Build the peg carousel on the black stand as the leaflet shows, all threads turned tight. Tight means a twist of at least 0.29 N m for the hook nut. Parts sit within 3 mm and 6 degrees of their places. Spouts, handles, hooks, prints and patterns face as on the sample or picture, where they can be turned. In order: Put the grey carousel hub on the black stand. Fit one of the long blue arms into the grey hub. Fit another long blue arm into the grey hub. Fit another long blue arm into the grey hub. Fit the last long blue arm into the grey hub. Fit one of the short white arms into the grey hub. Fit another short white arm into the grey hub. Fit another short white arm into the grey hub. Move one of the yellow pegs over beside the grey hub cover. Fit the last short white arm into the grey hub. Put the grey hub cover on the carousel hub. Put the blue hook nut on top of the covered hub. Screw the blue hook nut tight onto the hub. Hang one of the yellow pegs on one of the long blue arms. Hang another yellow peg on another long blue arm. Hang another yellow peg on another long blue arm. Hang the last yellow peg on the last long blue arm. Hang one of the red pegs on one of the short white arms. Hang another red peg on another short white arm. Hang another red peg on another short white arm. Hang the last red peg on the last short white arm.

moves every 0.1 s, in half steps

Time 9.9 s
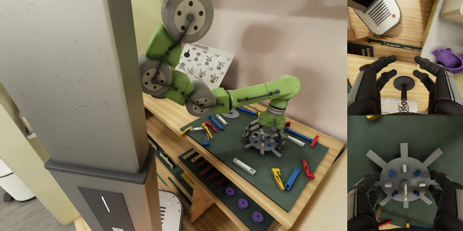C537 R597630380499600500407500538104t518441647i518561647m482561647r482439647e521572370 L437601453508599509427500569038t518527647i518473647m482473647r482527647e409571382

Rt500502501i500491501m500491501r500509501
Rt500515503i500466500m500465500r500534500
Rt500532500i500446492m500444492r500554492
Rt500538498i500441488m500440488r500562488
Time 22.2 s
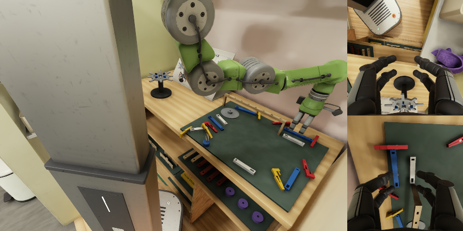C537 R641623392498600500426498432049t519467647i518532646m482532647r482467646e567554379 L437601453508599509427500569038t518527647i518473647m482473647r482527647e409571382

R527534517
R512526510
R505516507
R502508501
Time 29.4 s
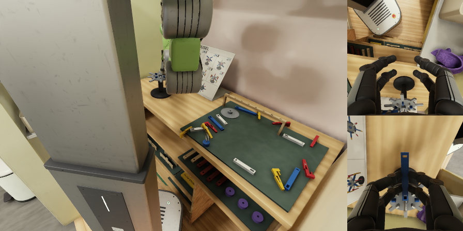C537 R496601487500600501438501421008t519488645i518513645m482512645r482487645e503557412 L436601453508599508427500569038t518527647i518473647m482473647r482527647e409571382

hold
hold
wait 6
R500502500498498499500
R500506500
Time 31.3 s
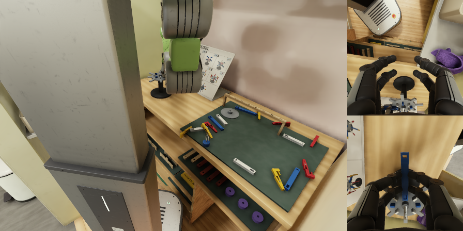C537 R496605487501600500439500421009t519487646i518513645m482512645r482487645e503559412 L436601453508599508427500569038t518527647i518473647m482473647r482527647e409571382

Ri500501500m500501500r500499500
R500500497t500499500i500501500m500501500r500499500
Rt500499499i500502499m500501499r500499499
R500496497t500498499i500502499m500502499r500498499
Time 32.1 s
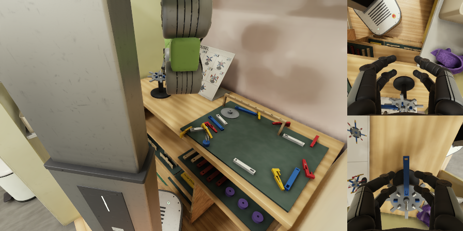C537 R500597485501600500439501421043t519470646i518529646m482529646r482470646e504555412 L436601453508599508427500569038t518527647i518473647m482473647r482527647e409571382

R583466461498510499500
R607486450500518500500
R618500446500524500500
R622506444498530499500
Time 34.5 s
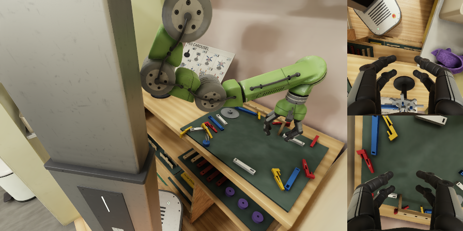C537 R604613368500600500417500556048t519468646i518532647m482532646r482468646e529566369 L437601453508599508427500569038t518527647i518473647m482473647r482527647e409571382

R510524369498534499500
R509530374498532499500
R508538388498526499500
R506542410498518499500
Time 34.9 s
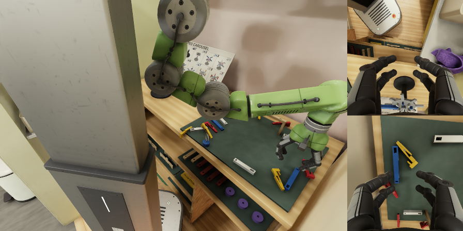C537 R606620343500600501431499572048t519468646i518532647m482532646r482468646e532569363 L437601453508599509427500569038t518527647i518473647m482473647r482527647e409571382

R505542443
R502538468
R500528487
R499518494
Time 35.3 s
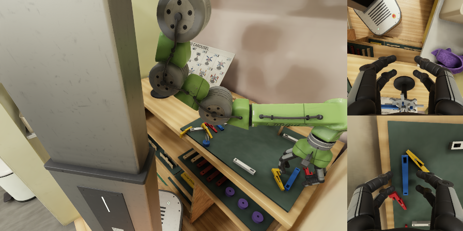C537 R607628336500600500432500574048t519468646i518532647m482532646r482468646e534572360 L437601453508599509427500569038t518527647i518473647m482473647r482527647e409571382

hold
hold
hold
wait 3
R497500500
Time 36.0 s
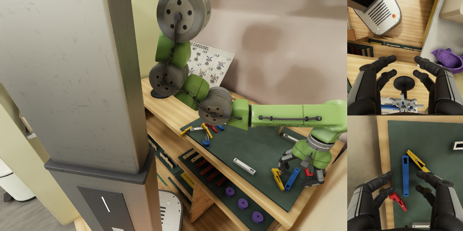C537 R607629336501600500432500574048t519468646i518532647m482532646r482468646e534573360 L437601453508599509427500569038t518527647i518473647m482473647r482527647e409571382

R496500502
hold
hold
hold
R497510500499502502500t500505500i500495500m500495500r500505500
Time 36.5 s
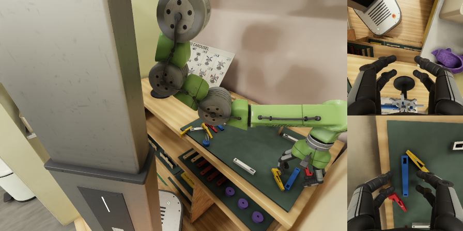C537 R606629336501600500432500574048t519468646i518532647m482532646r482468646e533573360 L437601453508599509427500569038t518527647i518473647m482473647r482527647e409571382

R497522500t500511500i500489500m500489500r500511500
R497522500t500512500i500488500m500489500r500512500
R497516500t500512500i500488500m500489500r500512500
R498510499t500511500i500489500m500489500r500512500
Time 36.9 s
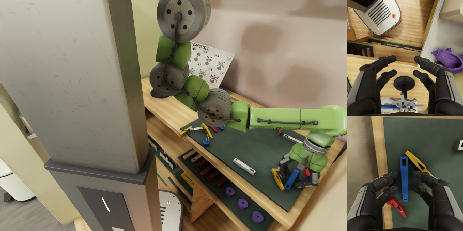C537 R606633336500600499433500574025t519480646i518521647m482522646r482479646e533574360 L437601453508599509427500569038t518527647i518473647m482473647r482527647e409571382

Rt500504499i500493498m500494498r500506498
Rt500515494i500477490m500477491r500522490
Rt500526486i500463478m500464479r500536478
Rt500531482i500459472m500459473r500541473
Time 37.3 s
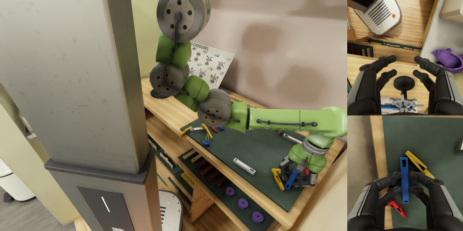C537 R606634336500600499433500574009t519487645i518512645m482512644r482487644e533575360 L437601453508599509427500569038t518527647i518473647m482473647r482527647e409571382

Rt500532480i500458470m500459471r500542470
Rt500531481i500458471m500459473r500541472
Rt500530482i500459472m500460474r500540473
R497496500t500529482m500461474r500540474
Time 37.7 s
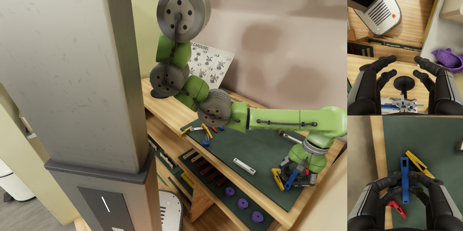C537 R606634336500600499433500574008t519488645i518512645m482512644r482488644e533575360 L437601453508599509427500569038t518527647i518473647m482473647r482527647e409571382

R497478503t500529483i500460473r500539474
R497458510t500528483i500461474m500462475r500538475
R495442532
R492434561502498501500t499527484i500462475m500463476r500537476
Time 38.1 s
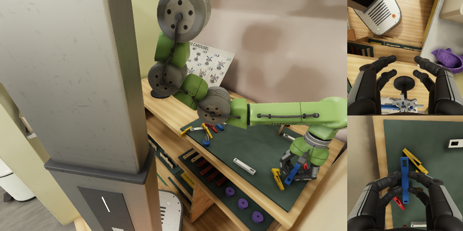C537 R606626340500600499433501574008t519488645i518512645m482512644r482488644e532572361 L437601453507599509427500569038t518527647i518473647m482473647r482527647e409571382

R490440592502492501500
R487452615500486500500
R487460628500480500500
R487466631502474501500i500463477m500463477r500537477
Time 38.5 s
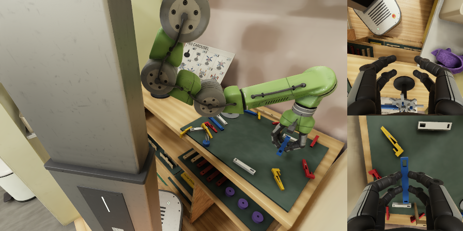C537 R604615363500600499426501567008t518488645i518512645m482512644r482488644e529569367 L437601453507599509427500569038t518527647i518473647m482473647r482527647e409571382

R486472630502472501500
R484476631502472501500
R483476633502472501500
R482478631502470501500t500526485m500464477r500536477
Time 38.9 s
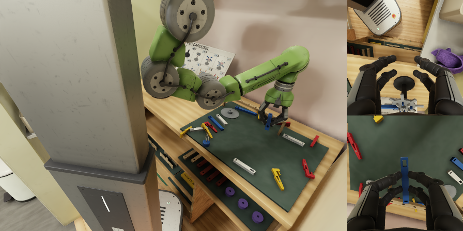C537 R601609392500600498414501550008t518488645i518512645m482513645r482488645e529566374 L437601453507599509427500569038t518527647i518473647m482473647r482527647e409571382

R480478630503470500500
R474478631503472500500
R460480627502472501500i500464478r500535478
R445480620502470501500m500464478
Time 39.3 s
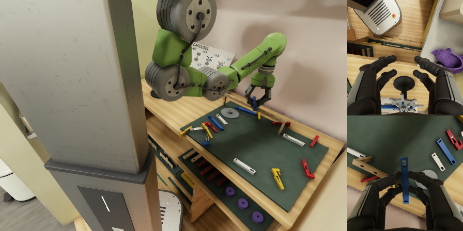C537 R595605420500600498405500531008t518488645i518512645m482513645r482488645e532564383 L437601453507599509427500569038t518527647i518473647m482473647r482527647e409571382

R429478610503470500500
R415478603504472501500
R406478594502472501500
R400478589502470501500
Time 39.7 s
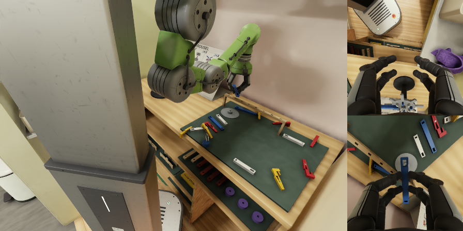C537 R578601443500600499400500509008t518488645i518512645m482513645r482488645e528561390 L437601453507599508427500569038t518527647i518473647m482473647r482527647e409571382

R395478583502470501500
R390480576502472501500
R388480572502472501500
R385480569502472501500
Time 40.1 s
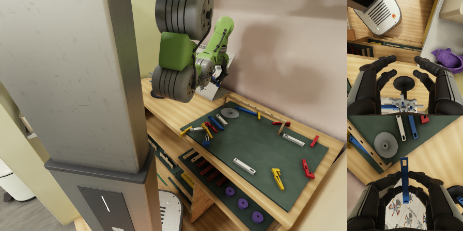C537 R554596460500600499401500487008t518488645i518512645m482513645r482488645e521559396 L437601453507599508427500569038t518527647i518473647m482473647r482527647e409571382

R384480568502470501500
R384480568502470501500e471480539
R385480567502472501500e471478543
R383480565500472503500
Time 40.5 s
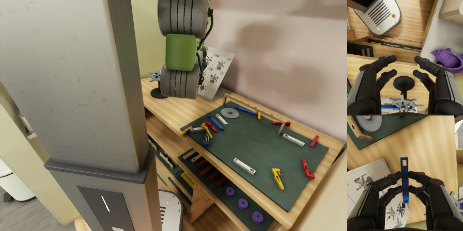C537 R529592476501600499406501466008t518488645i518512645m482513645r482488645e515554404 L436601453507599509427500569038t518527647i518473647m482473647r482527647e409571382

R383482565500470503500
R385480567502470501500
R383480565502472501500
R383482565503472503500
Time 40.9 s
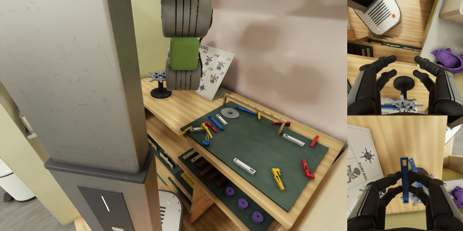C537 R504588490501600498415500447008t518488645i518512645m482513645r482488645e506549418 L436601453507599509427500569038t518527647i518473647m482473647r482527647e409571382

R385486564503472503500
R385490564502470501500
R389500562502472501500
R397512558503474503500
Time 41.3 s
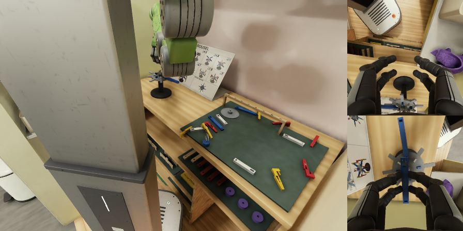C537 R479587504501600498429499430008t518488645i518512645m482513645r482488645e494544432 L436601453508599509427500569038t518527647i518473647m482473647r482527647e409571381

R420532546503480503500
R445546530503486503500
R470548515
R488542506504498501500
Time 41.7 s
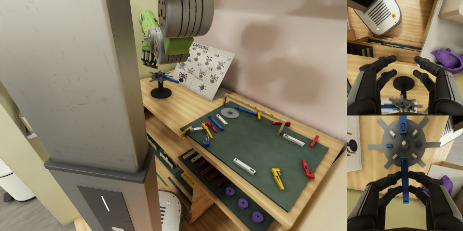C537 R465596512500600498437499422008t518488645i518512645m482513645r482488645e487542439 L436601453508599508427500569038t518527647i518473647m482473647r482527647e409571381

R497532500
R501520498
R503510497
hold
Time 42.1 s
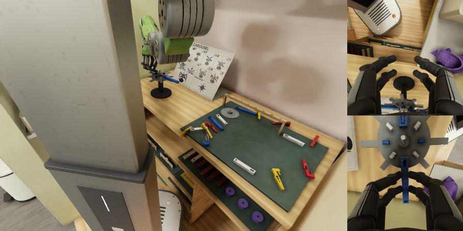C537 R465601512500600500437500422008t518488645i518512645m482513645r482488645e487545439 L436601453508599508427500569038t518527647i518473647m482473647r482527647e409571381

hold
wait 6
Rt501525486i499464479m499464477
hold
R504498495
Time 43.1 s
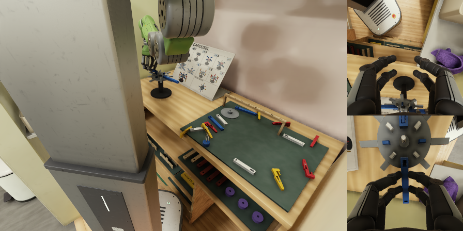C537 R465601512500600500437500422008t519488645i518512645m482512645r482488645e487545439 L436601453508599508427500569038t518527647i518473647m482473647r482527647e409571381

hold
Ri499465479m499465478r499535479
hold
hold
Ri499465479m499465478r499534479
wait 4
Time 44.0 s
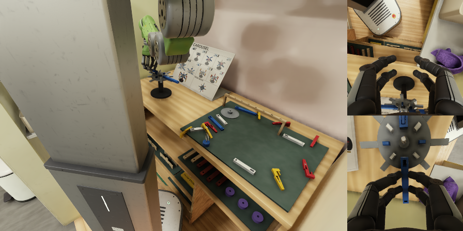C537 R465601512500600500437500422008t519488645i518512645m482512645r482488645e487546438 L436601453508599508427500569038t518527647i518473647m482473647r482527647e409571381

R504496495503500503500
R506496492506498505500
R505504491t499524487r499534480
R501510496
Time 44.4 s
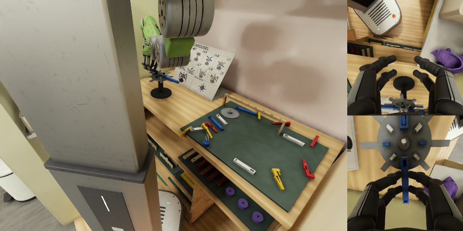C537 R466601511498600503438501422008t519488645i518512645m482512645r482488645e488549436 L436601453508599508427500569038t518527647i518473647m482473647r482527647e409571381

R501510498
R501510498
hold
hold
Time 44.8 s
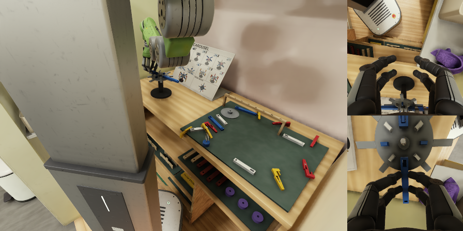C537 R465604512498600502438501422008t518488645i518512645m482512645r482488645e488550436 L436601453508599508427500569038t518527647i518473647m482473647r482527647e409571381

Ri499466480
hold
hold
R501492498
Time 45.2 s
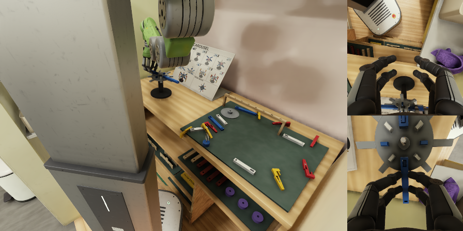C537 R466603512498600502438501422008t518488645i518512645m482512645r482488645e488550436 L436601453508599508427500569038t518527647i518473647m482473647r482527647e409571381

R501486498i499466480m499466479r499533480
R501484496
R501488496
R501492498
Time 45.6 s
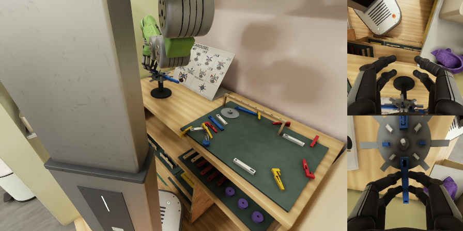C537 R466601511498600502438501422008t518488645i518512645m482512645r482488645e488549436 L436601453508599508427500569038t518527647i518473647m482473647r482527647e409571381

hold
R501498498498500499500
R500498497497502497500
R500498497497502497500
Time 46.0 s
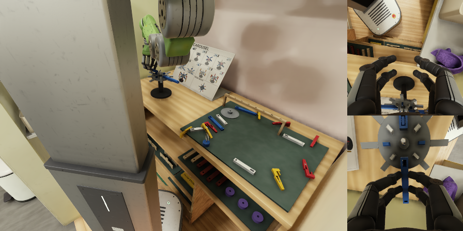C537 R465601512499600501437500422008t518488645i518512645m482512645r482488645e488547437 L436601453508599508427500569038t518527647i518473647m482473647r482527647e409571381

R500498497498500496500
R500496497498500496500
hold
hold
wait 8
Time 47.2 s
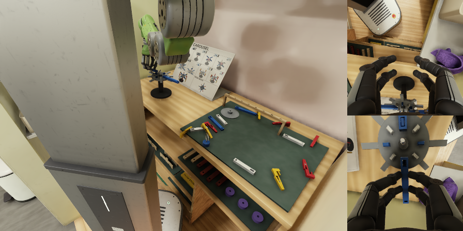C537 R465600512501600500437500422008t518488645i518512645m482512645r482488645e487546438 L436601453508599508427500569038t518527647i518473647m482473647r482527647e409571381

R504498498502500504500
R505498497505500507500
R505500497505500507500
R503502497
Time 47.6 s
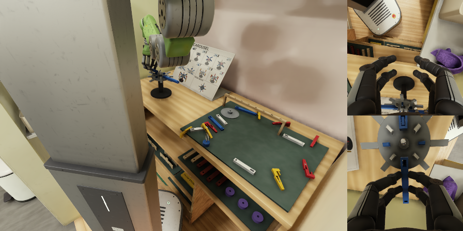C537 R466600512498600502437500422008t518488645i518512645m482512645r482488645e488548437 L436601453508599508427500569038t518527647i518473647m482473647r482527647e409571381

R503508497502500501500
R500510497
R500510497
R501510498
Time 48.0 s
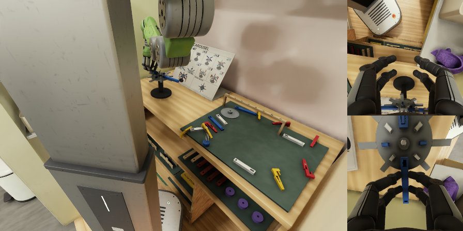C537 R466603512497600503437500422008t518488645i518512645m482512645r482488645e488550436 L436601453508599508427500569038t518527647i518473647m482473647r482527647e409571381

R503506497t501524487i499466480m499465478r499533480
hold
hold
hold
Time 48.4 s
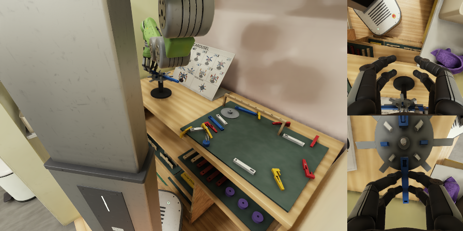C537 R466603512497600503437500422008t519488645i518512645m482512645r482488645e488550436 L436601453508599508427500569038t518527647i518473647m482473647r482527647e409571381

R503502497t500513495i499481492m499481491r499518492
R503504497t499500500i500499500m500499500r500501500
Rt500499500i500501500m500501500r500499500
R503500497t500499500i500501500m500501500r500499500
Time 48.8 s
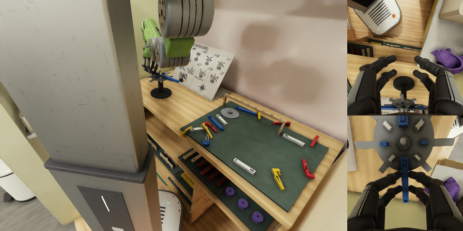C537 R466604512497600503437500422012t519486646i518514646m482514646r482486646e488550436 L436601453508599508427500569038t518527647i518473647m482473647r482527647e409571381

Rt500499499i500501499m500501499r500499499
R503496497t500498499i500502499m500502499r500498499
R503478497t500490500i500511500m500510500r500490500
R508460493t500484501i500517501m500516501r500484501
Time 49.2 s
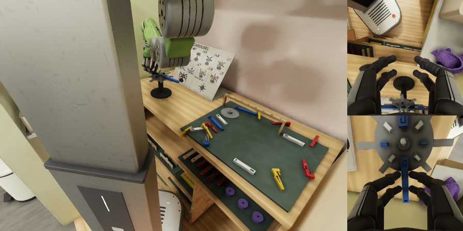C537 R466603512497600503437500422018t519483645i518517645m482517645r482483645e489550436 L436601453508599508427500569038t518527647i518473647m482473647r482527647e409571381

R525448484t500481501i500520501m500520501r500480501
R550446473t500481501i500520501m500520501r500480501
R578456460t500483501i500518501m500519501r500481501
R603470449i500513500
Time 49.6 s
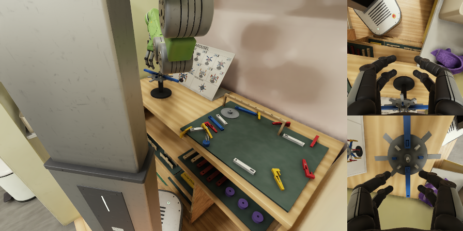C537 R476592507497600504437501422064t519459647i518540647m482540646r482460647e494550432 L436601453508599508427500569038t518527647i518473647m482473647r482527647e409571381

R616484442m500507500
R622492441
R622500444497500497500i500501500
R621504446
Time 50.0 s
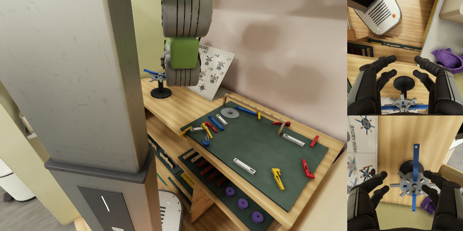C537 R502590495497600504437501422077t519454647i518547647m482547647r482453647e506553420 L436601453508599508427500569038t518527647i518473647m482473647r482527647e409571382

R621508446
R621508446
R621508446497500497500
R624508445
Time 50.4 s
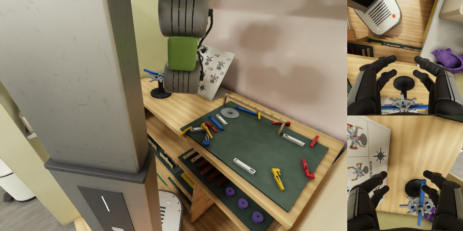C537 R528592483497600503437500422077t519454647i518547647m482547647r482453647e516555410 L436601453508599508427500569038t518527647i518473647m482473647r482527647e409571382

R621510446
R621510446
R621510446497498497500
R621510446
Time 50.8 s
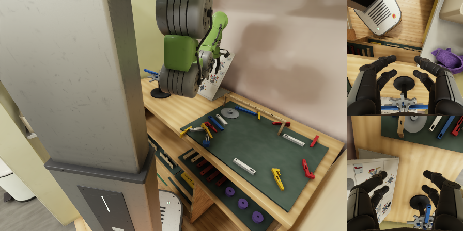C537 R555594472498600502438500422077t519454647i518547647m482547647r482453647e525555404 L436601453508599508427500569038t518527647i518473647m482473647r482527647e409571382

R619508447
R618508449500500497500
R619510447
R618512446
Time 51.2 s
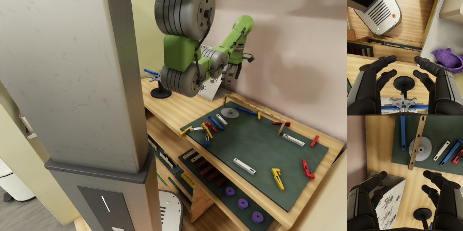C537 R581596461498600501438500422077t519454647i518547647m482547647r482453647e535554402 L437601453508599508427500569038t518527647i518473647m482473647r482527647e409571382

R617518447
R613522449498500496500
R599530456
R578536467
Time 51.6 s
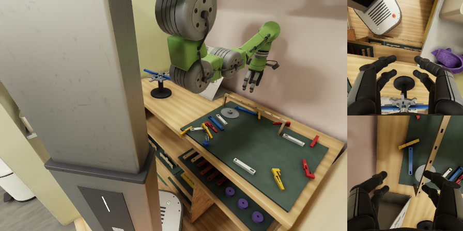C537 R606602450498600500438499422077t519454647i518547647m482547647r482453647e548553402 L437601453508599509427500569038t518527647i518473647m482473647r482527647e409571382

R548538479
R523534488
R508526493
R501516498
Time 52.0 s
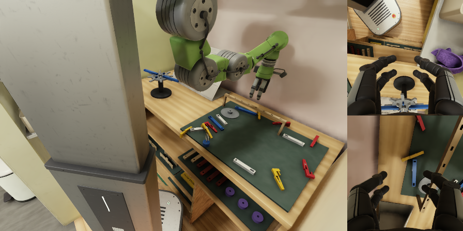C537 R613610447499600500438499422077t519454647i518547647m482547647r482453647e552556401 L437601453508599508427500569038t518527647i518473647m482473647r482527647e409571382

R498508499
hold
hold
hold
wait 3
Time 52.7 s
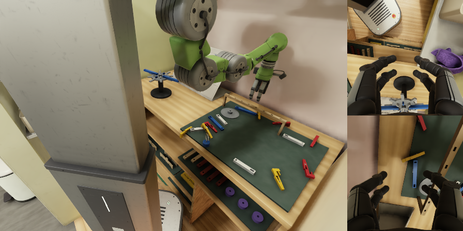C537 R613611447500600500438500422077t519454647i518547647m482547647r482453647e552556401 L437601453508599508427500569038t518527647i518473647m482473647r482527647e409571382

R494496501
hold
hold
R497498497
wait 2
R498500499
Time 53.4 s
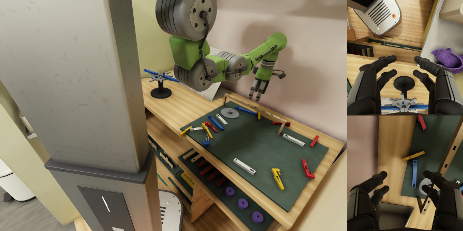C537 R613611447500600500438500422077t519454647i518547647m482547647r482453647e551556401 L437601453508599508427500569038t518527647i518473647m482473647r482527647e409571382

R498506499
R498520499
R498536499
R498546499
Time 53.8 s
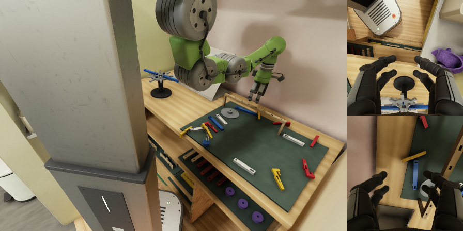C537 R613615447499600500438500422077t519454647i518547647m482547647r482453647e551558401 L437601453508599508427500569038t518527647i518473647m482473647r482527647e409571382

R497552497
R497548497
R498538499
R498528499
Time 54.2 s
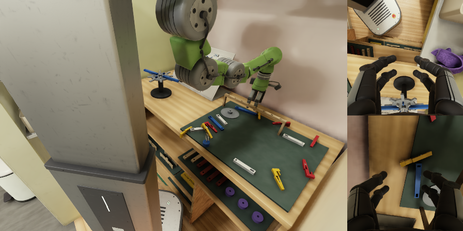C537 R613626447499600500438500422077t519454647i518547647m482547647r482453647e551563401 L437601453508599508427500569038t518527647i518473647m482473647r482527647e409571382

R495522496
R492516494
R491516492
R489516491
